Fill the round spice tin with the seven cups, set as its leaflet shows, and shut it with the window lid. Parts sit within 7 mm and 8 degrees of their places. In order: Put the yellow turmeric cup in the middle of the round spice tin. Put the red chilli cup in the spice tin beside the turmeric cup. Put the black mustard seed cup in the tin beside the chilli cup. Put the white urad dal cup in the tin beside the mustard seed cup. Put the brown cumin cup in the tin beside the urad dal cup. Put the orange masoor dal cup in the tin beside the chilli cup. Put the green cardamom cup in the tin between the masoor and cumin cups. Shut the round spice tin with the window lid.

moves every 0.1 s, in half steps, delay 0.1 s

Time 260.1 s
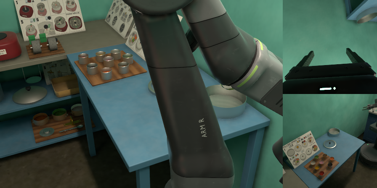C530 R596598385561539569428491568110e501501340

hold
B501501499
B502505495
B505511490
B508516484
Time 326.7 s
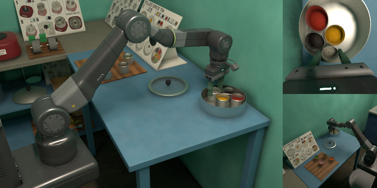C530 R572666540500600500424500435064e487579516

hold
hold
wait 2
R497490499
R497474499
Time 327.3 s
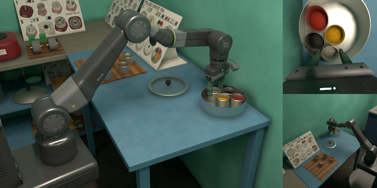C530 R572666540500600500424500435061e487579516

R490450507500496500500
R476428515500490500500
R453432532500482500500
R428464549500472500500
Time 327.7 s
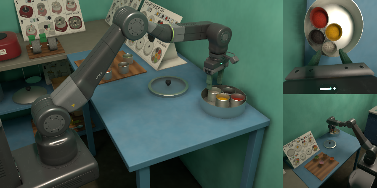C530 R568654543500600500427500431061e481573515

R411490561500464500503
R407498562500462500500
R407498562500462500504
R407500562500462500500
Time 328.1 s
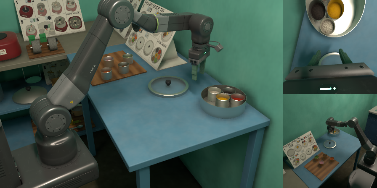C530 R550652556500600500448500415061e468564519

R407500562501462502500
R407500562501462502500
R408500564500462500500
R407500562500462500500
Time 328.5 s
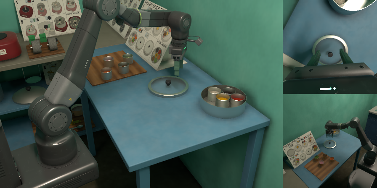C530 R530652570500600500475500403065e456559523

R407500562501462502503
R407500562501462502500
R407500562500462500504
R409498562502462499500
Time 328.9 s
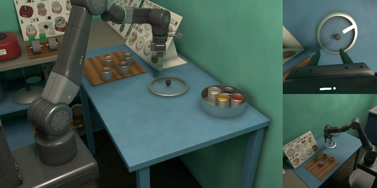C530 R509653584500600499504499400068e446556527

R409498562503462501500
R409500562501462502500
R407500562500462500503
R407500562500464500500
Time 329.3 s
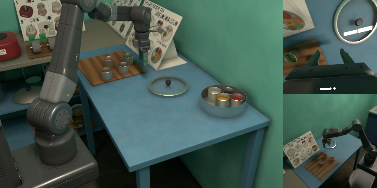C530 R490653598500600500532500405072e436556531

R412508558501464502500
R420522552501466502500
R441532539500476500500
R469536520500488500500
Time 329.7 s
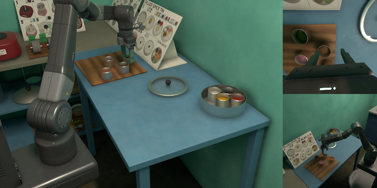C530 R471656610500600499556499417072e430559538

R491528504
hold
R499500498503500501500
hold
